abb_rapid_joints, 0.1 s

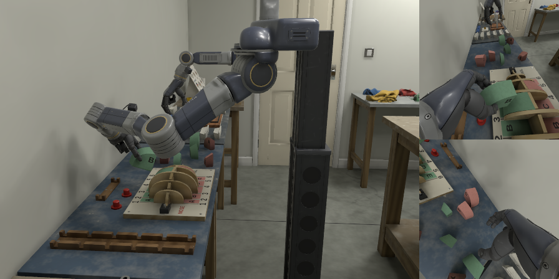R joints 89 88 -90 90 97 -69 -22, 414 -456 203, -24 -8 -97, 91 34 -26, 61, tips 15 9 125, 23 84 125, 6 85 125, -10 40 66, -21 39 60. L joints 21 61 -71 60 100 -79 -36, 476 2 127, -48 -13 -87, -26 97 0, 34, tips 15 -21 124, 24 -70 125, 6 -70 125, -10 -43 56, -22 -42 51. Torso joints 680. Base. Camera 114 1268 553, 8 -96 -27, -100 -8 -1
T_ROB_R: MoveAbsJ [89.4,88.3,-90.2,89.5,96.5,-69.0,-21.6], vmax, fine, tool0;
T_ROB_R: g_MoveTo 60.7;
T_ROB_R: Set_thumb [15.2,8.6,124.7];
T_ROB_R: Set_index [23.3,84.0,125.4];
T_ROB_R: Set_middle [6.1,84.6,125.4];
T_ROB_R: Set_ring [-9.7,39.9,66.1];
T_ROB_R: Set_little [-21.1,38.6,59.6];
T_ROB_L: MoveAbsJ [21.2,60.6,-70.7,59.7,100.2,-79.2,-35.9], vmax, fine, tool0;
T_ROB_L: g_MoveTo 34.4;
T_ROB_L: Set_thumb [15.1,-20.6,124.2];
T_ROB_L: Set_index [23.8,-70.0,125.5];
T_ROB_L: Set_middle [5.8,-70.0,125.2];
T_ROB_L: Set_ring [-9.8,-42.5,55.8];
T_ROB_L: Set_little [-22.0,-41.7,50.7];
Set_torso [680.1];
Set_base [0.0,0.0,0.0];

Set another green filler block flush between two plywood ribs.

T_ROB_R: MoveAbsJ [89.4,88.3,-90.3,89.5,96.5,-68.9,-21.6], vmax, fine, tool0;
T_ROB_R: g_MoveTo 61.0;
T_ROB_R: Set_thumb [15.4,8.7,124.7];
T_ROB_R: Set_index [23.3,84.2,125.4];
T_ROB_R: Set_middle [6.1,84.8,125.4];
T_ROB_R: Set_ring [-9.8,40.6,65.4];
T_ROB_R: Set_little [-21.2,39.1,59.4];
T_ROB_L: MoveAbsJ [22.0,61.9,-71.4,56.1,102.8,-89.2,-47.5], vmax, fine, tool0;
T_ROB_L: g_MoveTo 19.5;
T_ROB_L: Set_thumb [16.1,-31.6,122.3];
T_ROB_L: Set_index [22.7,-65.0,124.4];
T_ROB_L: Set_middle [5.6,-64.2,123.7];
T_ROB_L: Set_ring [-9.9,-42.7,55.7];
T_ROB_L: Set_little [-21.4,-40.9,51.4];
Set_base [0.0,-0.1,0.0];
